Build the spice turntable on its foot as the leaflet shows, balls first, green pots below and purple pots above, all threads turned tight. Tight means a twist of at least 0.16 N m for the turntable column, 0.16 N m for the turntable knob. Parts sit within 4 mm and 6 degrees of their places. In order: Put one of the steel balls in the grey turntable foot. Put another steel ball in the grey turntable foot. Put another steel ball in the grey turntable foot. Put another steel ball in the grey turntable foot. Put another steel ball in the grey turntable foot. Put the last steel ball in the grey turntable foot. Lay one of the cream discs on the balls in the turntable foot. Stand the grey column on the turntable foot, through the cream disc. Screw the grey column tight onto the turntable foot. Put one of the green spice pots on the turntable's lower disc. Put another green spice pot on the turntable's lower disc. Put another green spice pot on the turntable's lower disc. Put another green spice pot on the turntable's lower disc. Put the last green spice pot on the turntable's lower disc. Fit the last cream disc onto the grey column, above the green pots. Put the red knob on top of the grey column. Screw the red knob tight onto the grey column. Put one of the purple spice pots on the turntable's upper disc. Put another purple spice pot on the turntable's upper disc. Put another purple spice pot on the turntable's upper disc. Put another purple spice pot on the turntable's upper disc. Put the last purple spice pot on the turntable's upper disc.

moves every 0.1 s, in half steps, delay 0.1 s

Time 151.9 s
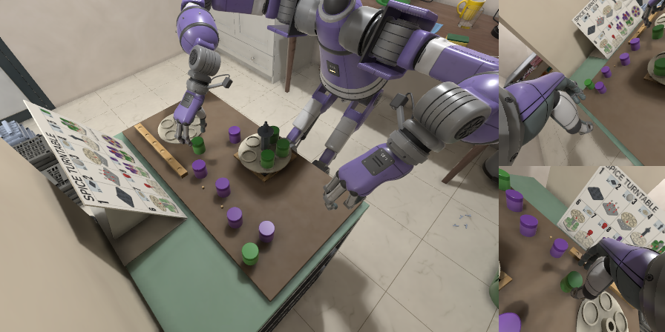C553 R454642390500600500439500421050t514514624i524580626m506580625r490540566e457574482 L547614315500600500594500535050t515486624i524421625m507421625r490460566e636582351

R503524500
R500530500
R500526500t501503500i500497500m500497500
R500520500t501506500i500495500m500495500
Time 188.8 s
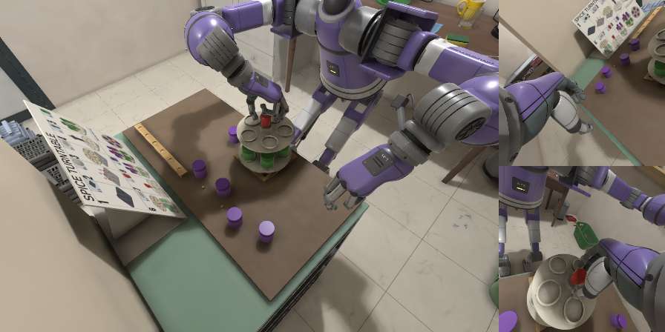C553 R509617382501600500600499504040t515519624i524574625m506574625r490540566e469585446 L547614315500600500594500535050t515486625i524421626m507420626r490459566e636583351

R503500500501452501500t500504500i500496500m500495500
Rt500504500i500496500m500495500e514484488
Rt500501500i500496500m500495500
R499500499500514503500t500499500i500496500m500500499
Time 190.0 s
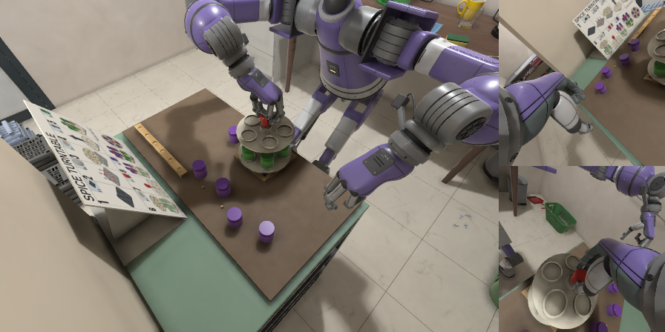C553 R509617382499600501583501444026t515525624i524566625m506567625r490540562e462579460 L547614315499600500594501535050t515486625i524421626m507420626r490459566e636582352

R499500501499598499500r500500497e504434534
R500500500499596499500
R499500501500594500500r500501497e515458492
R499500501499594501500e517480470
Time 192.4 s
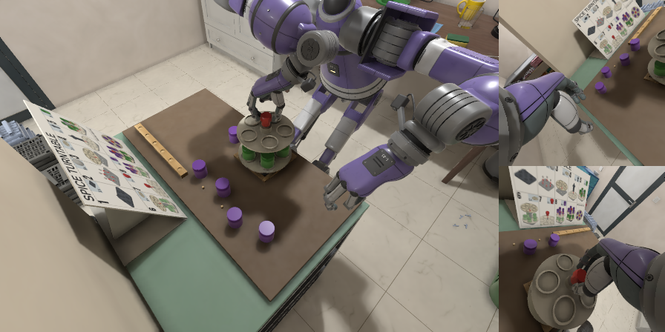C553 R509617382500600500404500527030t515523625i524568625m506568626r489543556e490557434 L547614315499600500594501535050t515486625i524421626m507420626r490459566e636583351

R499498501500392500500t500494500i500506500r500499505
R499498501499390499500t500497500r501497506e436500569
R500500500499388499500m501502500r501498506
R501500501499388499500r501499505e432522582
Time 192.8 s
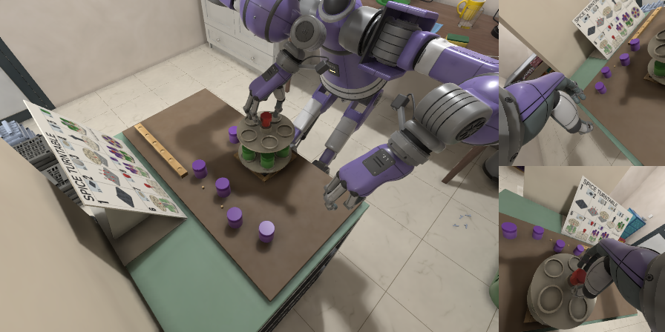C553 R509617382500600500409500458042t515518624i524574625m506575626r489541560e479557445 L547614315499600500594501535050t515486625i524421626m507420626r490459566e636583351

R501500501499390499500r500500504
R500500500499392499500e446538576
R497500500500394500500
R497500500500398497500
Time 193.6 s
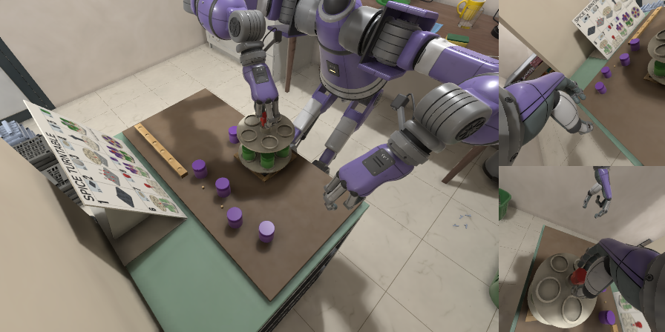C553 R509617382499600500540501408042t515518624i524575625m507575626r490540566e460573467 L547614315499600500594501535050t515486625i524421626m507420626r490459566e636583352

R500502500500392500500
R501500499500390500500
R501502499500390500500
R501502499503386500500e557496406
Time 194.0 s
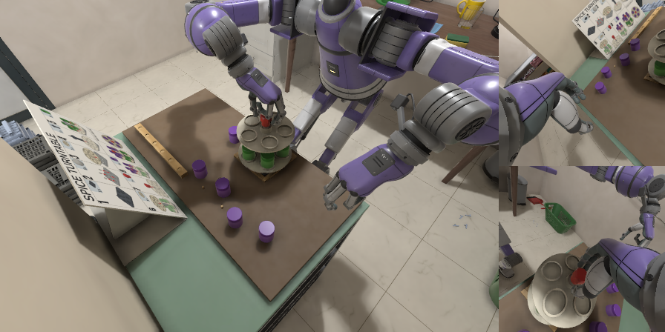C553 R509617382500600500592500461042t515518624i524575625m507576626r490540566e463585456 L547614315499600500594501535050t515486625i524421626m507420626r490459566e636583351

R501500499501390501500t500505500i500496500m500494500
R503498500501388501500e573476412
R501500501501408501500t500505500i500496500m500494500
R500500500500444503500t500505500i500496500m500494500e540482463
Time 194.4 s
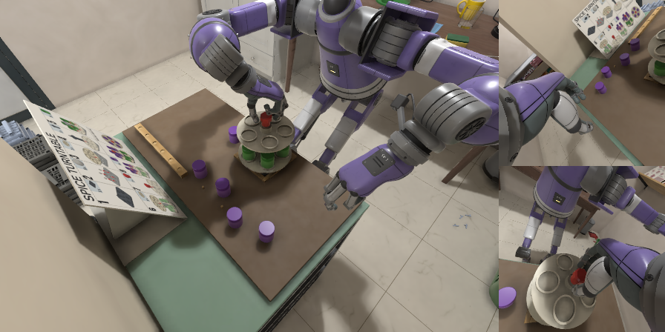C553 R509617382501600499591499541035t515521625i524572625m507571626r490540566e476584438 L547614315500600500594500535050t515486625i524421626m507420626r490459566e636583351

R500500500500476503500i500496500m500494500
Rt499499500i500496501m500499500
R500500500501502501500i500496500
R499500499501506501500t500502500i500499500m500497499
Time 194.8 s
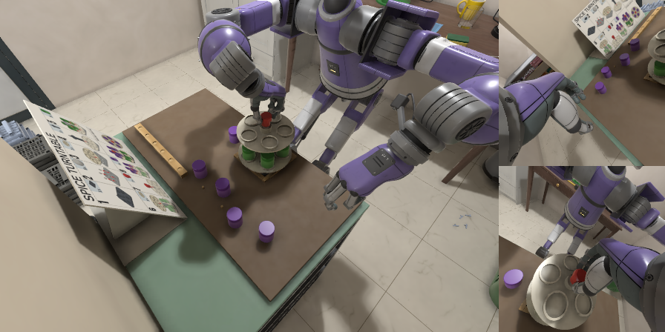C553 R509617382501600500578500563029t516523625i524568625m506567626r490540566e481582433 L547614315499600500594501535050t515486625i524421626m507420626r490459566e636582352

R497500500501514501500t500510498i499497499m500493498
R499500501501530501500t501517496i499493498m499490497r500500497
R500500500499552501500t502518495i499492497m499490496
R500500500499578501500t503519495i499491498m499488496r500500497e446504559
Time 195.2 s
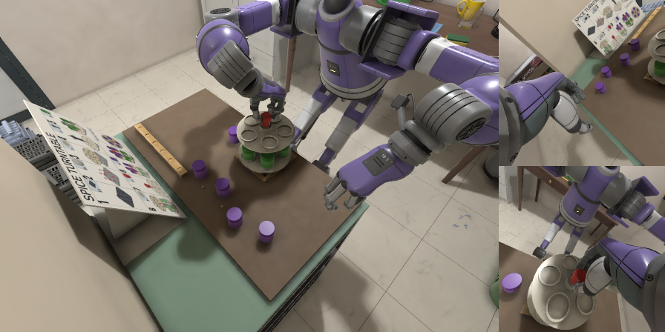C553 R509617382500600501584500554027t514525624i524567626m506567626r490540565e479582435 L547614315499600500594501535050t515486625i524421626m507420626r490459566e636582352

R499500501500594500500t503521494i498490497m500488495r500500497
R497500500499602499500m500487495e438498587
R497500500499606499500r500500497
R499500501499604499500t502521494r500501497e456480585
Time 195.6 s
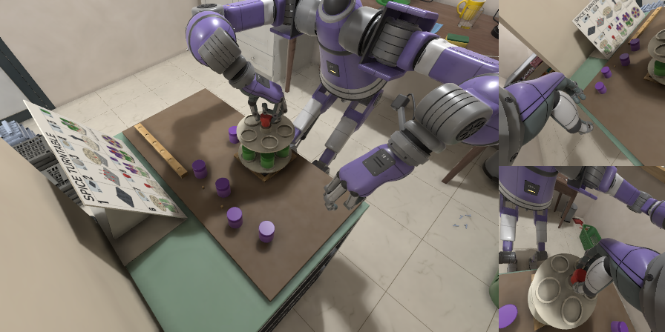C553 R509617382499600500600501494026t515525624i524567625m506567626r490540561e468583449 L547614315499600500594501535050t515486625i524421626m507420626r490459566e636583351

R499500501499602499500
R499500501499602499500e481452564
R499500501499600499500r500501498
R499500501499596499500e507434528
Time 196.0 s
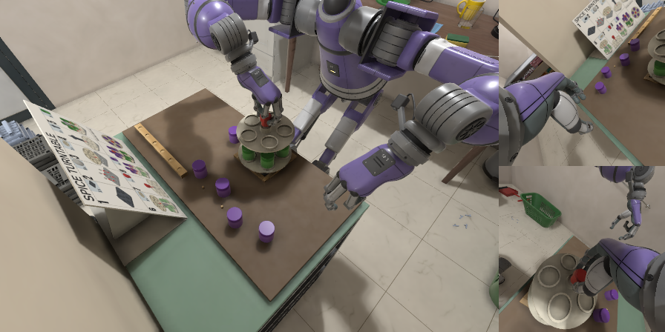C553 R509617382499600501568501427026t515525624i524567625m506567626r490541558e461576464 L547614315499600500594501535050t515486625i524421626m507420626r490459566e636583351

R500500500500596500500
R500500500500592500500r500501499
R500500500500596500500
R499500501500598500500
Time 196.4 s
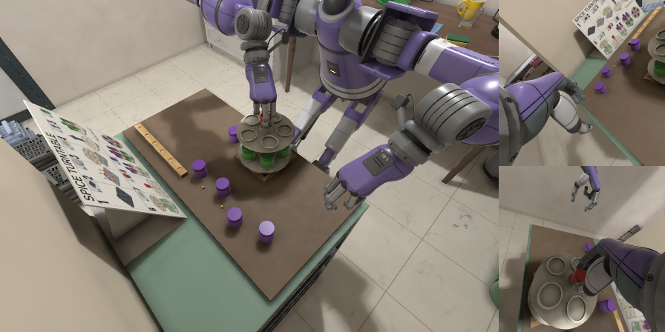C553 R509617382500600501506501400026t515525624i524567625m506567626r490542556e463563467 L547614315499600500594501535050t515486625i524421626m507420626r490459566e636583351

R500500500500602503500
R500500500500602503500
R500500500500602503500e555486420
R499500501501604501500
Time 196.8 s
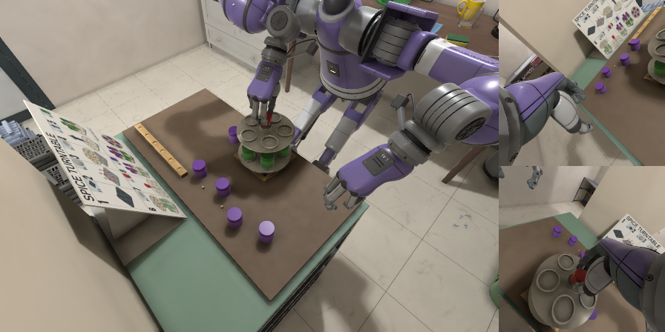C553 R509617381501600500439501421026t515525624i524567625m506567626r490543556e472556455 L547614315499600500594501535050t515486625i524421626m507420626r490459566e636583351

R500500500501604501500
R501500501501602501500e565494433
R501500501500594503500
R501500501500560503500
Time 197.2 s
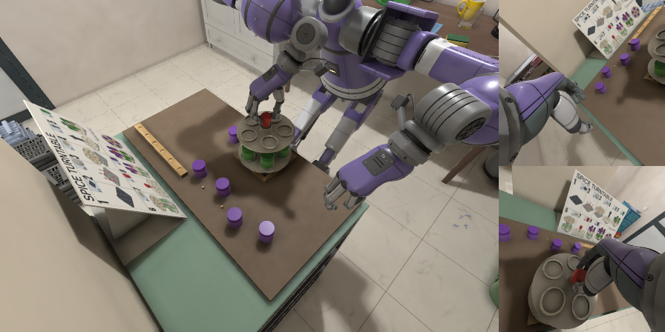C553 R509617382501600500401501485026t515525624i524566625m506566626r490543556e484555440 L547614315499600500594501535050t515486625i524421626m507420626r490459566e636583351

hold
hold
hold
R500500500t501517496i499493498m500491497
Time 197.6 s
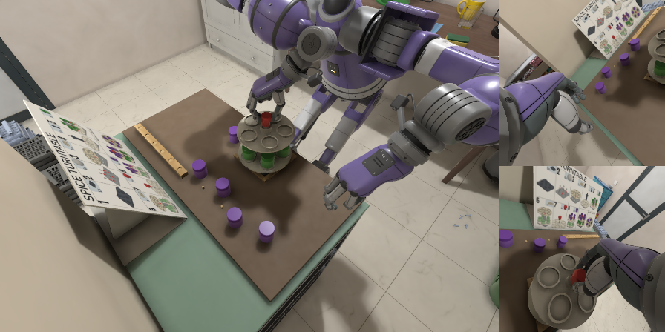C553 R509617382500600499401500511026t515525624i524566625m506566626r490543556e488556436 L547614315499600500594501535050t515486625i524421626m507420626r490459566e636583351

Rt500506499i500498499m500497499
R500500500500496500500t500499500i500501500m500501500
R500500500500486500500t500499500i500501500m500501500
R500500500500452500500t500498500i500502500m500502500
R499500501500416500500t500498500i500502500m500502500e457488550
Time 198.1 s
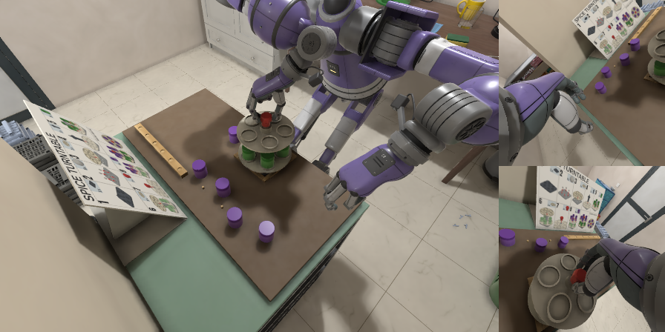C553 R509617382500600500400500507030t516523625i524568625m506568626r490543556e488556436 L547614315499600500594501535050t515486625i524421626m507420626r490459566e636583352

R499500501500398500500t500495500i500505500m500507500r500499502
R499498501500394500500t500495500i500505500m500507499r500499505
R500500500499392499500i500504500m500505499r500499505e431520580
R500500500500394497500t500499500i500502500r500499506
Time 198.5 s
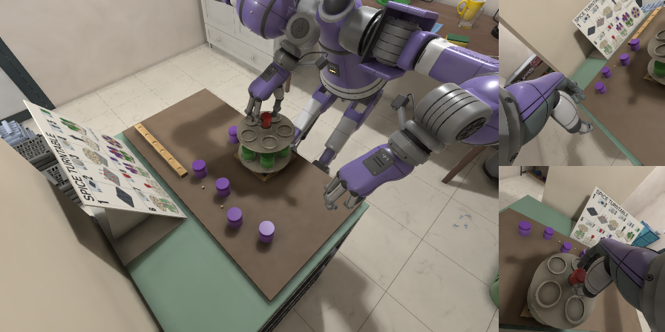C553 R509617382500600500418500443039t515519625i524573625m506574626r490542558e476555448 L547614315499600500594501535050t515486625i524421626m507420626r490459566e636583352

R500500500501396499500r500499505
R500500500499394499500r500499504e451546567
R497500500499396499500
R497498500499400499500r500500501
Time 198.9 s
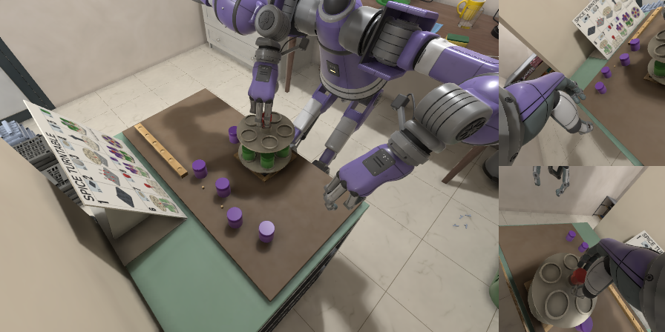C553 R509618382500600501481501402042t515518625i524575625m506576625r490541565e465563463 L547614315499600500594501535050t515486625i524421626m507420626r490459566e636583351

R499500499500406497500r500500501
R498500496500406497500e487570491
R497500497500404497500
R500502500500400500500
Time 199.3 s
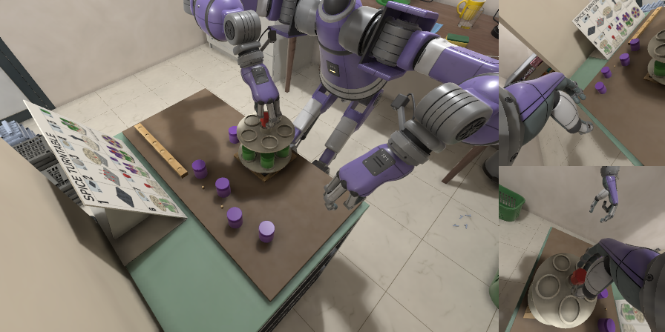C553 R509617382500600500550501413042t515518625i524575625m506576625r490540566e460574467 L547614315499600500594501535050t515486625i524421626m507420626r490459566e636583351

R501500499500396500500
R501500499500392500500
R500502500500392500500e545514416
R500502500500394500500e555492415
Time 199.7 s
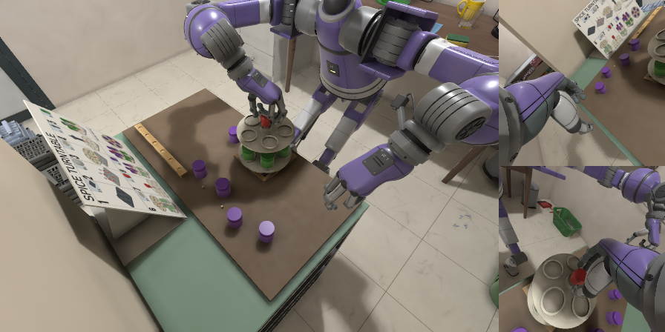C553 R509617382500600500596500470042t515518625i524575625m506576625r490540566e464585454 L547614315499600500594501535050t515486625i524421626m507420626r490459566e636583351

R500500500501394501500t500506500i500495500m500496500
R501500499500392503500e573476415
R501500499500414503500m500496500
R500498500502450504500t499505500i500495500m500496500
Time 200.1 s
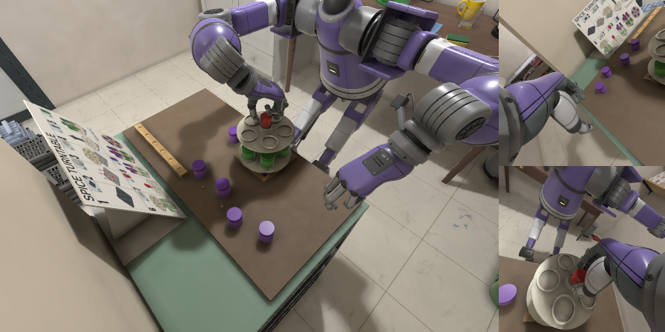C553 R509618382501600499589499546035t516522625i524571625m506573625r490540566e477583437 L547614315499600500594500535050t515486625i524421626m507420626r490459566e636582351

R499500501502480504500t499500499m500496500
Ri500496500m500496500
R500500500500502503500t500499500i499500500m500496500
R500500500501506501500t501509499i499497499m500498499r500500499
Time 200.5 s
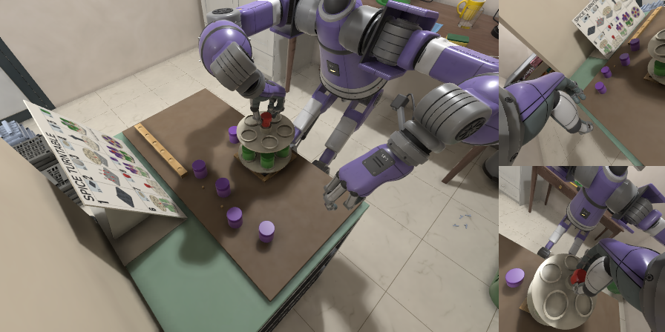C553 R509617382500600500576500565030t515523624i524568625m506569625r490540566e482581432 L547614315499600500594500535050t515486625i524421626m507420626r490459566e636582352

R500500500500516500500t502518496i499493498m500495498r500500497
R500502500500532500500t502520495i499491498m500493497
R500500500500556500500i499491498m499492497r500500497e460500540
R500500500500580500500t502518495i498490497m499491497r500500497
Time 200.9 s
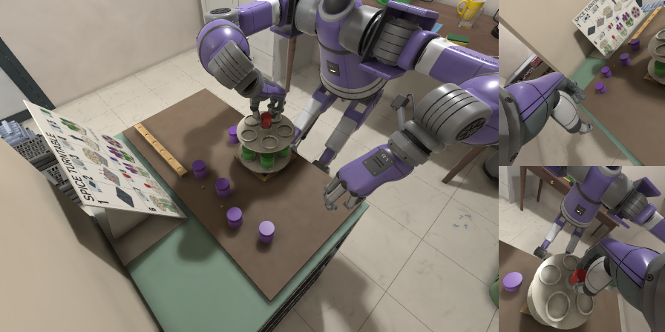C553 R509617382500600500583500555027t515525624i524567625m507568625r490540564e479582434 L547614315499600500594501535050t515486625i524421626m507420626r490459566e636582352

R500500500500596500500t502519495
R500500500499600499500t502521494i498489497m500490497r500500497e441494584
R499500499499602499500m500491497r500501497
R499500499499604499500
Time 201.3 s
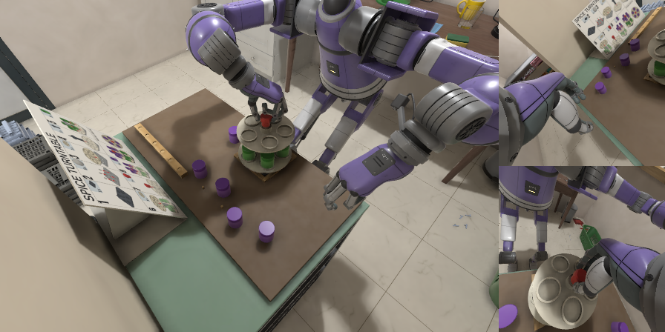C553 R509617382499600501600501494027t515525624i524567625m506568625r490540560e468582449 L547614315499600500594501535050t515486625i524421626m507420626r490459566e636582352

R499500499499602499500r500501497e467466576
R497500500500604500500
R499500501500600500500
R500500500497592500500r500501499
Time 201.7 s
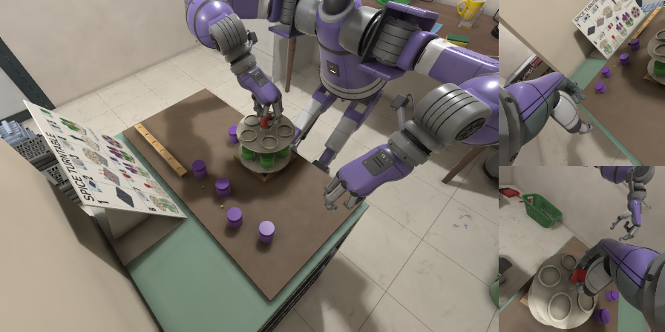C553 R509617382500600501569501427026t515526624i524567625m506568625r490542557e461574464 L547614315499600500594501535050t515486625i524421626m507420626r490459566e636583351

R500500500499590501500
R497500500500590500500
R499502499500592500500
R500502500500596500500
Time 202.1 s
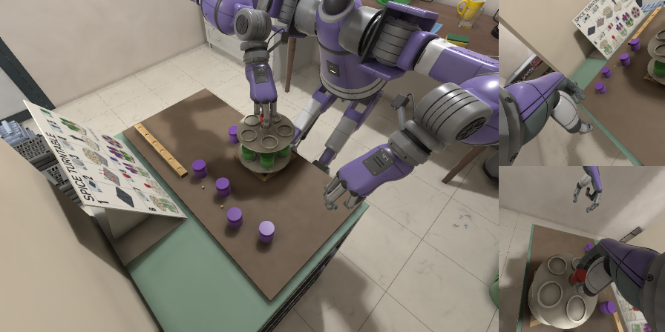C553 R509617382500600501508501400026t514526624i524567625m506568625r490543556e463562467 L547614315499600500594501535050t515486625i524421626m507420626r490459566e636583351

R500500500500600500500
R499500499500602500500
R499502499500604500500e554490419
R500502500501602501500
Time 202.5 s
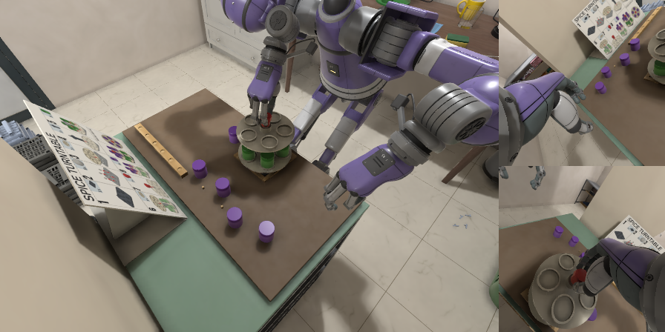C553 R509617382501600500440500420026t514526624i524567625m506568625r490543556e472554456 L547614315499600500594501535050t515486625i524421626m507420626r490459566e636583351

R499502501501602501500
R499500501501600501500e564490437
R499500501501596501500
R500502500500560503500
